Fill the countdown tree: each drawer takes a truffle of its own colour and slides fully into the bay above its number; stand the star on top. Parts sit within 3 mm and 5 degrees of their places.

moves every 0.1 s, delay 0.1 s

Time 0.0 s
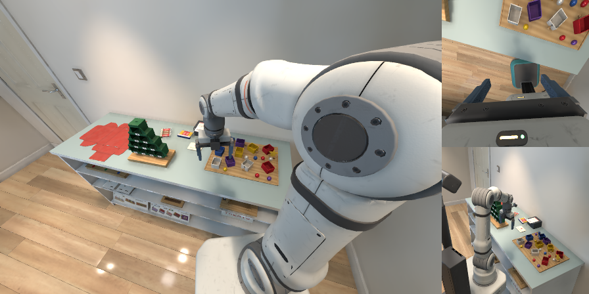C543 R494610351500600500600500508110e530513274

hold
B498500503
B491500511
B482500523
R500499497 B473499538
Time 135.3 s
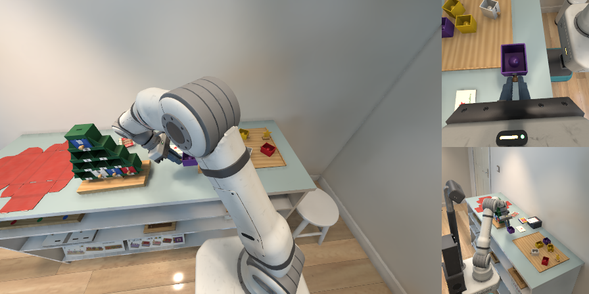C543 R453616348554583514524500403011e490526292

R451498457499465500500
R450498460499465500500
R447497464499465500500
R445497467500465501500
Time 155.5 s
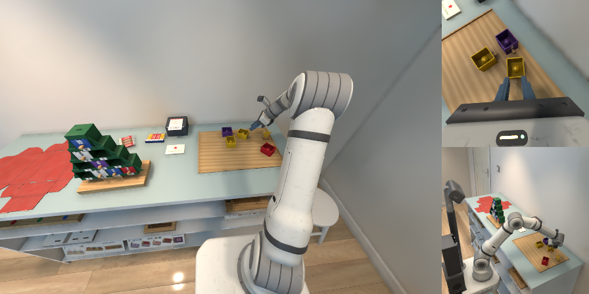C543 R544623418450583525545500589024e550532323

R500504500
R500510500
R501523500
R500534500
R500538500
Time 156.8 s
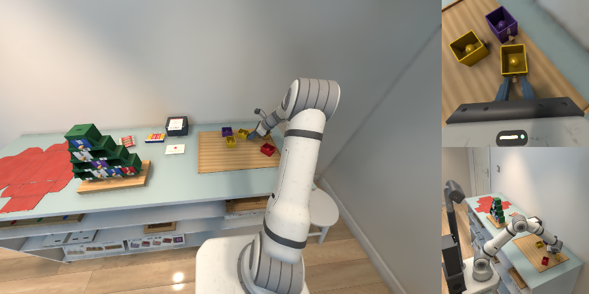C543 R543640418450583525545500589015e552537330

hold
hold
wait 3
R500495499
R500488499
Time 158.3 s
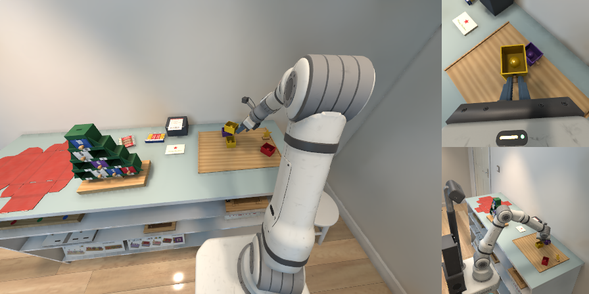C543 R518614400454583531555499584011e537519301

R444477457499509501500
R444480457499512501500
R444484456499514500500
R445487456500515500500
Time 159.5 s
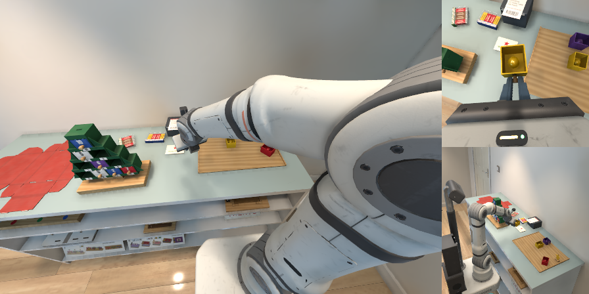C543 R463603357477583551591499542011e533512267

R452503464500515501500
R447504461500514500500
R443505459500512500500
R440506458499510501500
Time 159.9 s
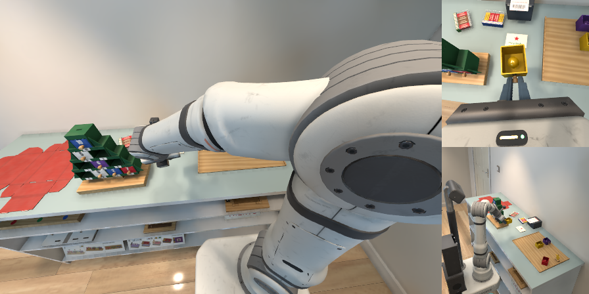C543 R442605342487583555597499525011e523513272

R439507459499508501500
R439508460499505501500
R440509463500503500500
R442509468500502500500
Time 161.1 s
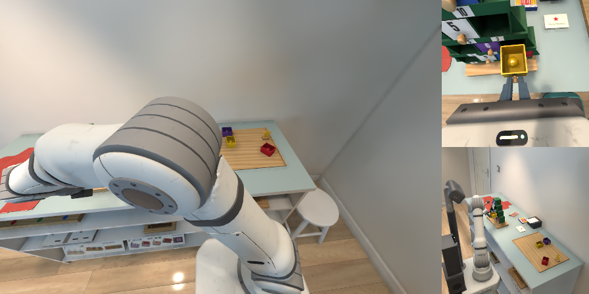C543 R398612325492583555599500514011e486525276

hold
hold
R501499500
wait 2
R500500500
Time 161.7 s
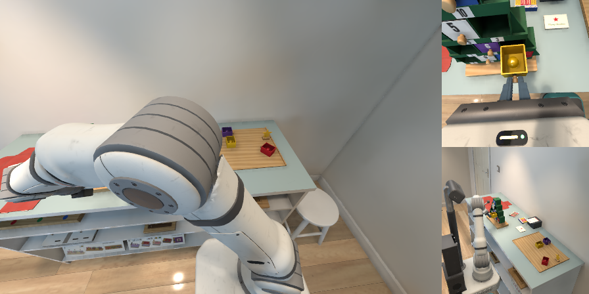C543 R398611325492583555599500514011e486525276

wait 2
R500499502501500500500
R500499504502500500500
R500499506
R499500507
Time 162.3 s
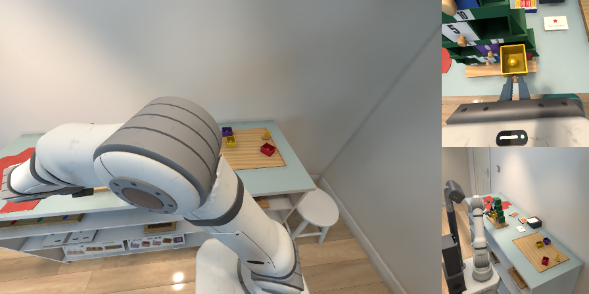C543 R398611326492582557599500514011e486525276

R499499507
hold
hold
R500500500
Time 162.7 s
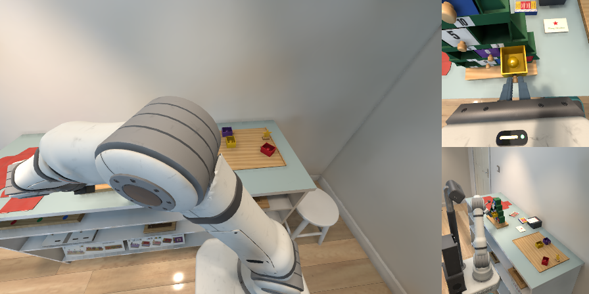C543 R398611328492582557599500514011e486525277

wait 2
R500500504
R499501508
R498501517
R497500523
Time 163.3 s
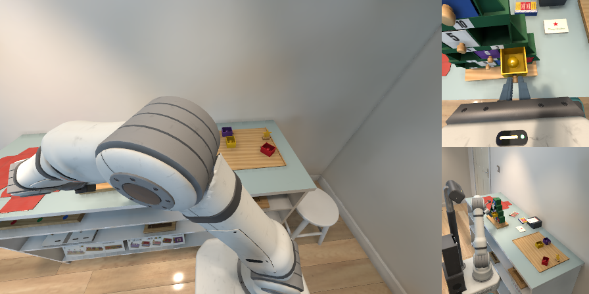C543 R397612330492582557599500514011e485526278

R496500527
R496500526
R497499519
R499499511
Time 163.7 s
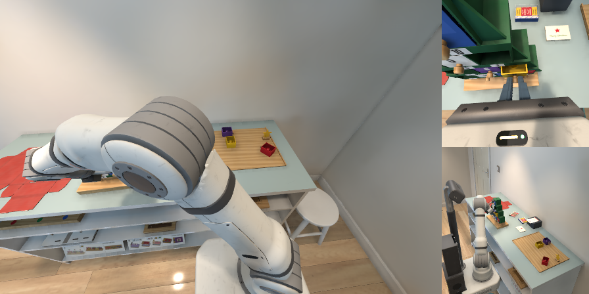C543 R396612340492582556599500514011e483528282

hold
R500500501
hold
hold
R500500501500499500513
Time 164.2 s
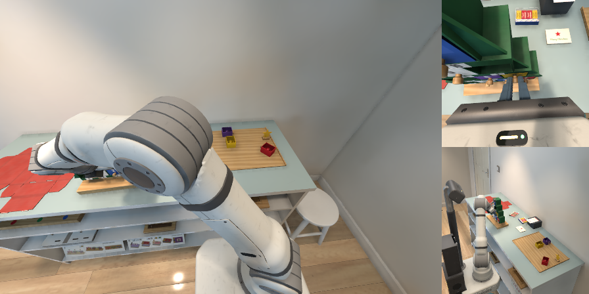C543 R396611342492582557599500514011e483528283

hold
hold
hold
R500499496
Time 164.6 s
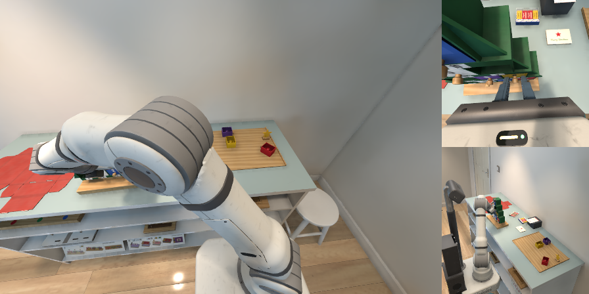C543 R396612342492582557599500515024e483528283

R501497491
R507494487500499500500
R516491487500496500500
R530488497500491500500
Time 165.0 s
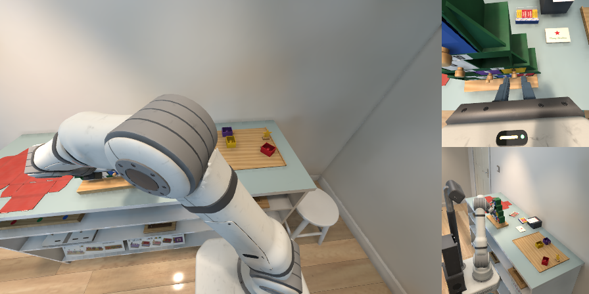C543 R399610338491582556599500517024e487525280

R544486515500486500500
R553486531499482500500
R557487540499480500500
R554489542500480500500
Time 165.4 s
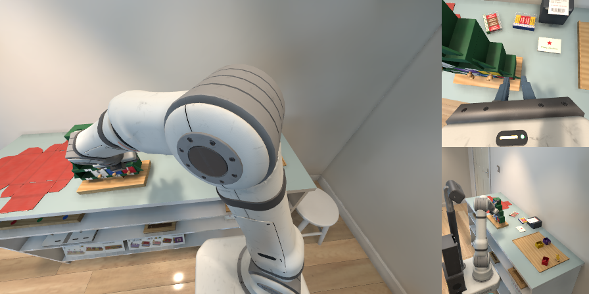C543 R418604348478582552592500539024e507517279

R550492540500481500500
R546496537500482500500
R542499533500482499500
R538501531500482499500
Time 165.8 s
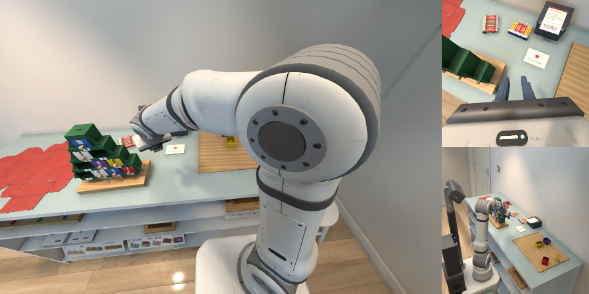C543 R437602363465582545579501561024e520514279

R535502529500482500500
R536505529500482500500
R536506529500482500500
R536507531501481500500
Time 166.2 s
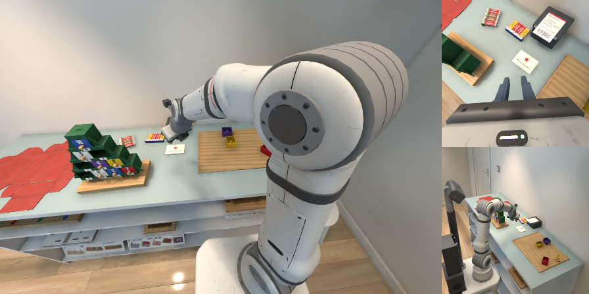C543 R452604375455582535563501578024e523514283

R542510536501478500500
R550513541501475500500
R554515545500475500500
R555514546501476500500
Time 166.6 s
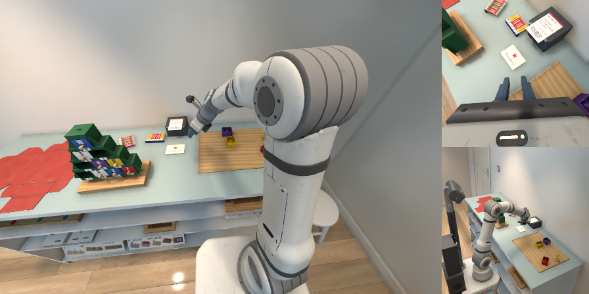C543 R471609390447582519535501594024e525518298

R556513545501479499500
R556512545501482499500
R556511546500485499500
R556510546500487500500
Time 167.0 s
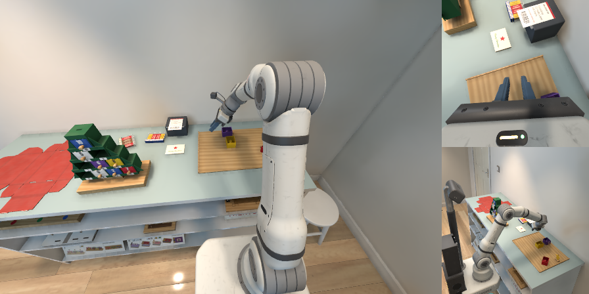C543 R494613408444583505509500600024e531528320

R556510546500489500500
R554511544501490499500
R547514538501492499500
R537515529501494500500
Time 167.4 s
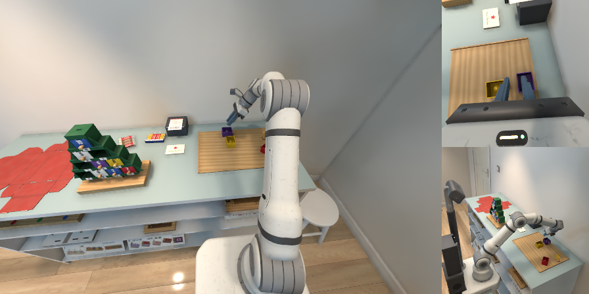C543 R515618425444583497495500600024e540543338

R521514517500496500500
R508511507
R501506502
R500502500
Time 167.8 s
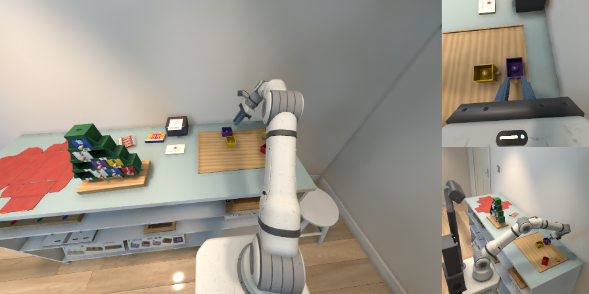C543 R521623430444583494491501600024e543550344

hold
hold
hold
hold
R500504499
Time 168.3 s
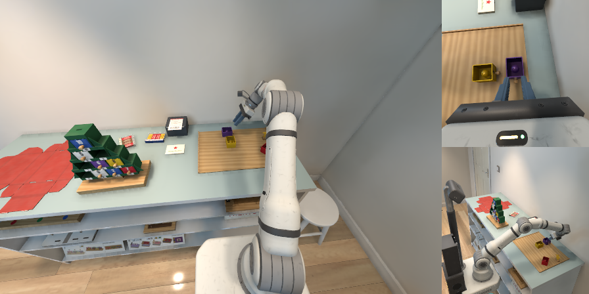C543 R521623430444583495491500600024e543550344

R500510499
R500523499500501500500
R500534500
R499537500
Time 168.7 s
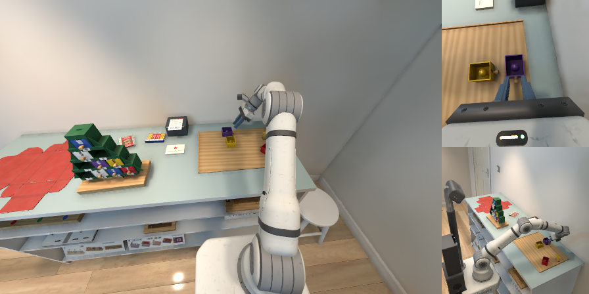C543 R521631430444583495492500600024e543551345

R499532500
R498520499
R499509499
R499501500
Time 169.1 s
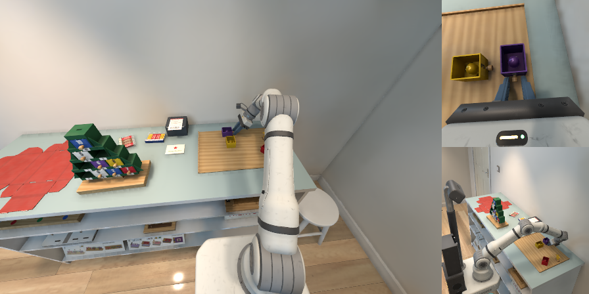C543 R520640430444583495492501600024e543554347

hold
R500500500501500500476
hold
hold
R500499500
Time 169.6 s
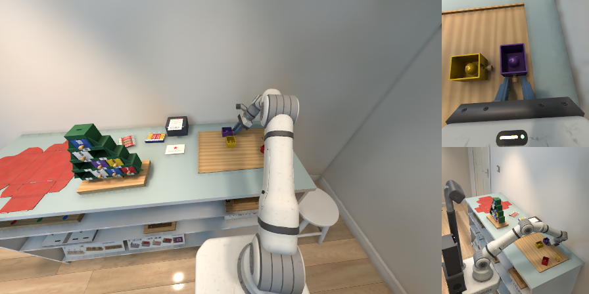C543 R520640430444583496492500600018e543554347

hold
hold
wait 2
R500495500
R499488499
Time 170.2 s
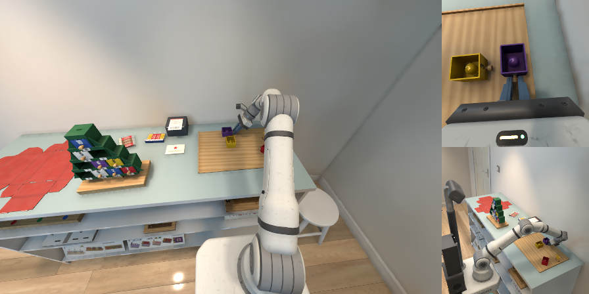C543 R520640430444583496492500600011e543554347

R495478495500501500500
R489470488500503500500
R476465476499506500500
R465465464499508500500
